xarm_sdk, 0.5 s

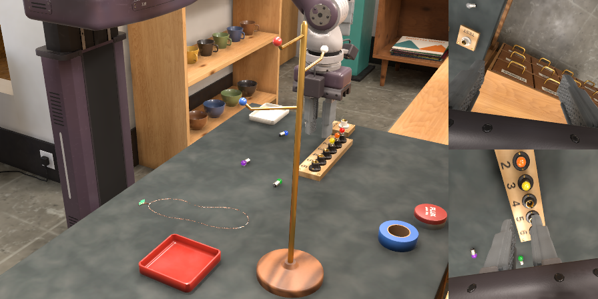R 597 -148 77, 1 0 -100, 100 -3 1, 22. L 528 150 202, 0 -1 -100, -28 96 -1, 94. Camera 945 -1073 526, -46 76 -45, 86 51 -1
right.set_servo_cartesian([597.4, -147.6, 76.9, 179.2, -0.1, 88.1])
right.set_gripper_position(203)
left.set_servo_cartesian([528.0, 150.1, 202.1, -179.4, -0.1, -163.9])
left.set_gripper_position(850)

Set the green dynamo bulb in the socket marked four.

right.set_servo_cartesian([587.6, -181.3, 77.8, 180.0, 0.2, 142.6])
left.set_servo_cartesian([528.2, 150.1, 202.0, -179.5, -0.1, -163.9])
